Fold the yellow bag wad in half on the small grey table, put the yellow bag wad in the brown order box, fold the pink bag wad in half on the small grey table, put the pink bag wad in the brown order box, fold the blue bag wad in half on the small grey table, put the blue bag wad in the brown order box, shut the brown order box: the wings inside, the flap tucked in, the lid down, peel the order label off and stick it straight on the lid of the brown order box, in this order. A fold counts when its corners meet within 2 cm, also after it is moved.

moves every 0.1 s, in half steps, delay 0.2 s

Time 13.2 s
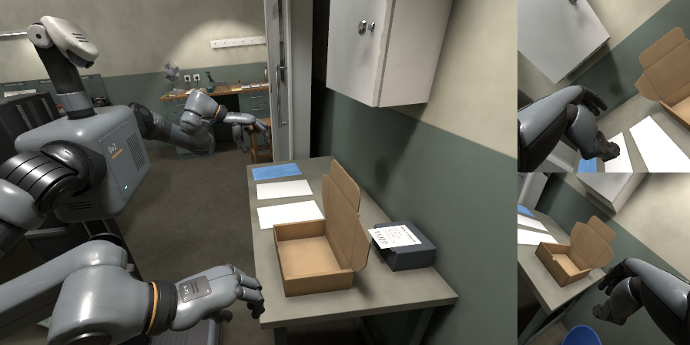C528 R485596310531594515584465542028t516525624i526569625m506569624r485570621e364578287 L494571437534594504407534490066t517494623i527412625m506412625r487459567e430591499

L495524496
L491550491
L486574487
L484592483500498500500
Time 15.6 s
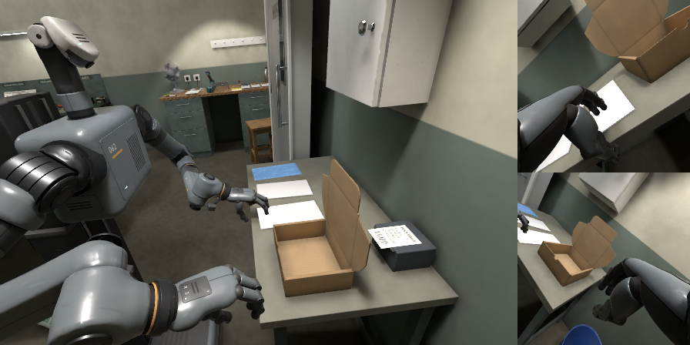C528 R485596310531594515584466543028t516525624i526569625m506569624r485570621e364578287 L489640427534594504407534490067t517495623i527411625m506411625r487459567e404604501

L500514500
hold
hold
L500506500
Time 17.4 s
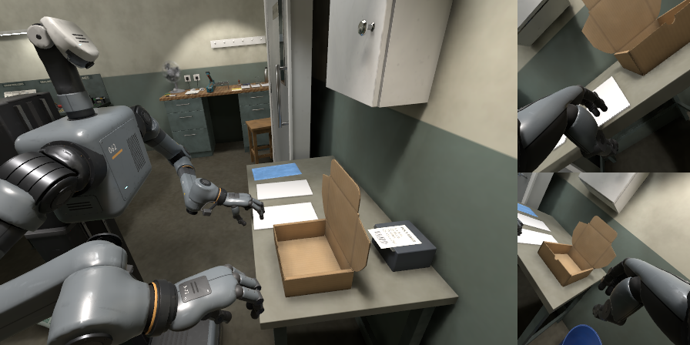C528 R485596310531594516584466543028t516525624i526569625m506569624r485570621e364579287 L484643427535594503407535491056t517488624i527416625m506415624r487460567e401605502

L484500500t500497500i500505500m500505500
L488498499t500497500i500505500m500505500
L493494499500502500500t500501500i500501500m500501500
L498492501500502496500t500497500i500502500m500502500r500500499
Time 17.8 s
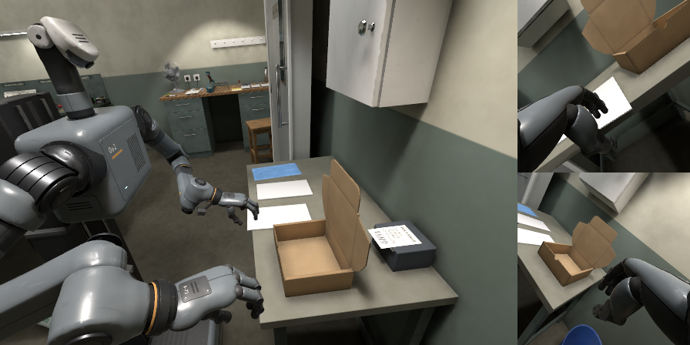C528 R485596310531594516584466543028t516525624i526569625m506569624r485570621e364579287 L480643427535594503407535493047t517484624i526421625m506420624r487460567e398604504

L501496502501500481500t500499500i500502500m500502500r500501500
L500504500502500470500t500498500i500502500m500501500r500501500
L500510500502500465500t500494500i500504500m500503500r500500499e489500501
L501512502503500464500t500497500m500504500r500499500
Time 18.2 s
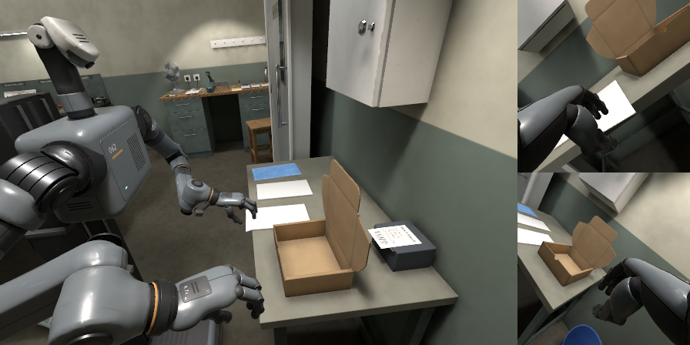C528 R485597310531594516584466543028t516525624i526569625m506569624r485570621e364579287 L480642427543590503410543493043t517482624i526424625m506423624r487460566e396604505

L504510500503500462500t500497500i500502500m500502500
L504510498503500467500i500502500m500501500r500500501
L502504499500500479500t500496500i500505500m500504500
L500498500
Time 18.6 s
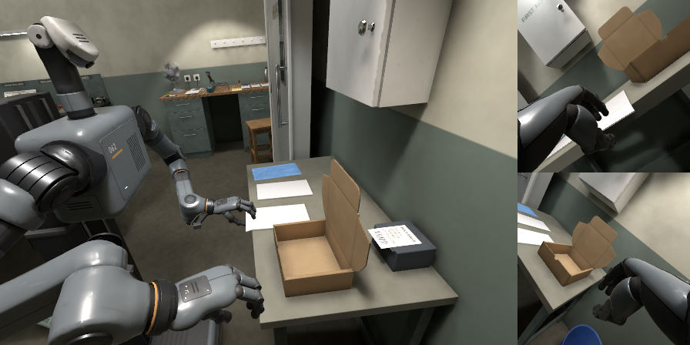C528 R485596310531594515584466543028t516525624i526569625m506569624r485570621e364578287 L481644427566575505425566495036t517479624i526427625m506426624r487459566e394605504

L501496502t500496500i500505500m500504500
L501496502t500496500i500505500m500504500
L500496500t500496500i500505500m500504500
L500496500t500496500i500505500m500504500
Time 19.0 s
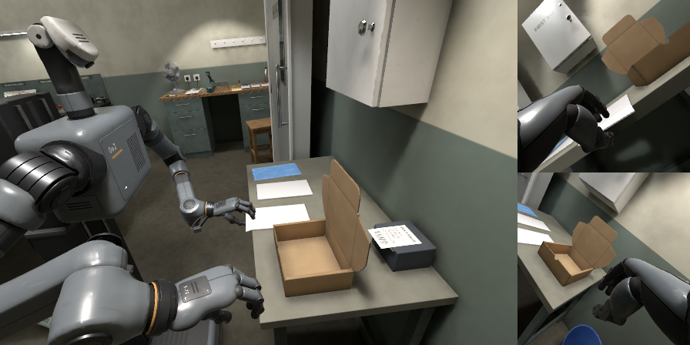C528 R485596310531594515584466543028t516525624i526569625m506569624r485570621e364578287 L481643427571571505430571495028t517475624i525432625m506430624r487460567e394605503

L500494500t500496500i500505500m500504500
Lt500495500i500505500m500504500
L500496500t500495500i499505500m500504500
L500496500t500495500i499505500m500504500
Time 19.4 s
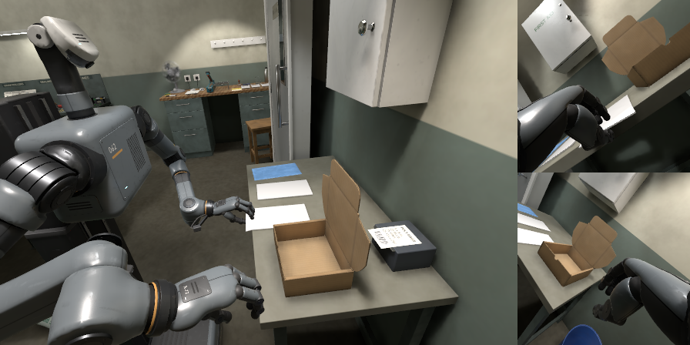C528 R485596310531594516584466543028t516525624i526569625m506569624r485570621e364578287 L481642427570571505429571494018t517471624i525438625m506435624r487460567e394605503

Lt500495500i499506500m500504500
Lt500495500i499506500m500504500
Lt500495500i499506500m500504500
Lt500495500i499507499m500504500
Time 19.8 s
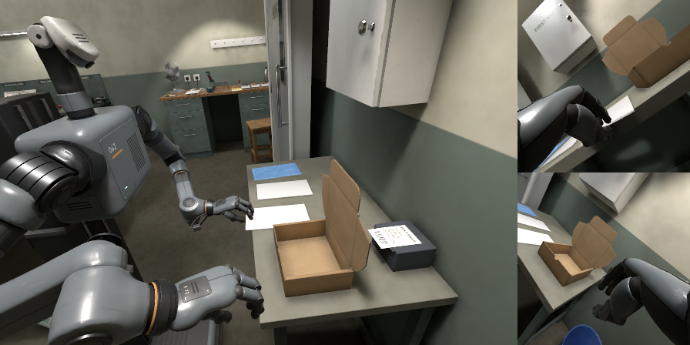C528 R485596310531594516584466543028t516525624i526569625m506569624r485570621e364578287 L481642427570571505429571494007t517465624i524444625m506440624r487460567e394605503

Lt500494499i499507498m500505500
Lt500493499i500505498m500505500
Lt500492499i500504499m500505500
Lt500497499m500505500
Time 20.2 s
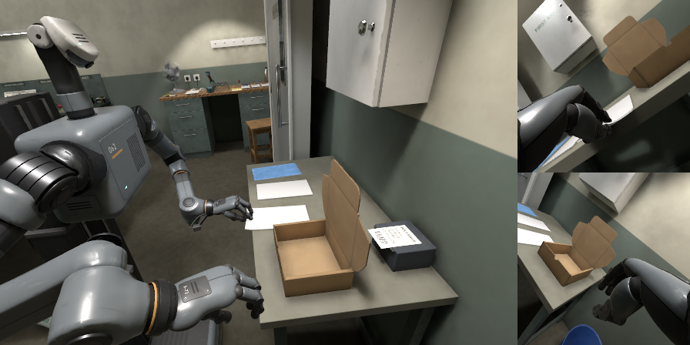C528 R485596310531594516584466543028t516525624i526569625m506569624r485570621e364578287 L481642427571571505430571494001t517463624i524446626m506445624r487460567e394605503

Lm500505500
Lt501495498i500506498m500502499
L504494500502502504500t501490498i499507498m500503498r500500499
L512476501501508511500t502486496i499508497m500504497r500500497
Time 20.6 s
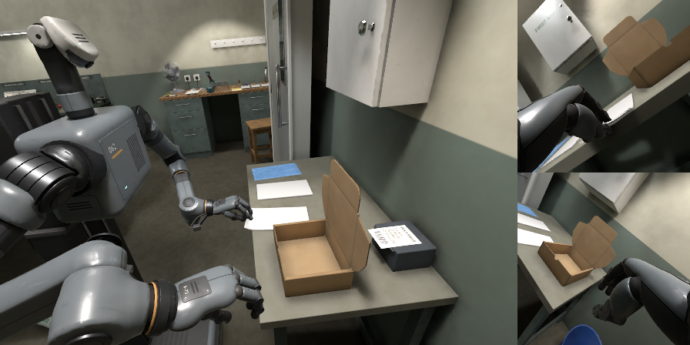C528 R485596310531594516584465543028t516525624i526569625m506569624r485570621e364578287 L481641427571571505430571494000t516462624i524446626m506448626r487460567e394605503

L522454502500514516500t502484495i499509497m500505497e517470532
L529440503499516523500r500500497e528464535
L534436500499516528500r500500497e535466527
L539438497500512530500r500500497e544470515
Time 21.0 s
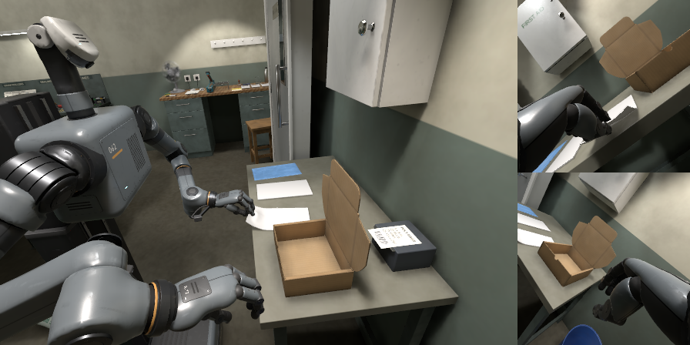C528 R485597310531594516584465543028t516525624i526569625m506569624r485570621e364578287 L484635427564577500423564500000t516460624i524446626m506449624r487460564e396602507

L546442496501506531500r500500497e558474503
L550448496502502533500r500500497e569478493
L550456496502500533500e575478487
L550464496504500532500r500499497e575476483
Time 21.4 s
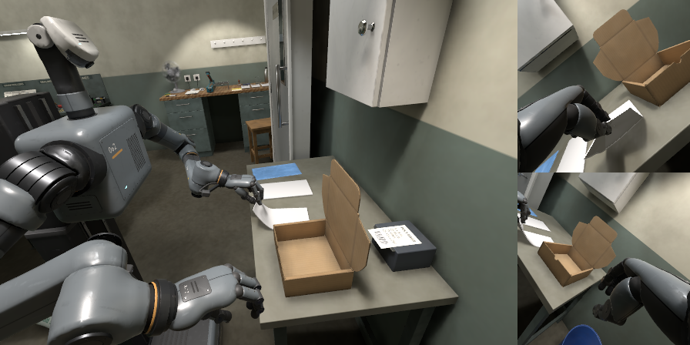C528 R485596310531594515584465543028t516525624i526569625m506569624r485570621e364578287 L493622427544590497411544506000t516460624i524447626m506449624r487460561e406595511

L550472496504500532500e570474478
L547482495502500533500
L545490494501500531500r500499499
L537494496501500527500
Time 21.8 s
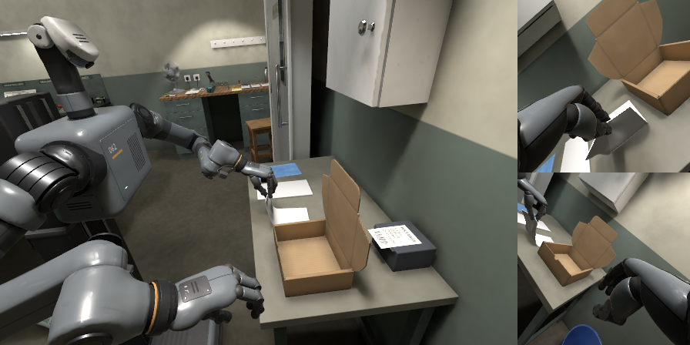C528 R485596310531594515584466543028t516525624i526569625m506569624r485570621e364579287 L503615426521598499402521508000t516460624i524447626m506449624r487459557e422590507

L526498498500500518500r500499499
L513498500
L503500501501500502500r500499500
L498500501
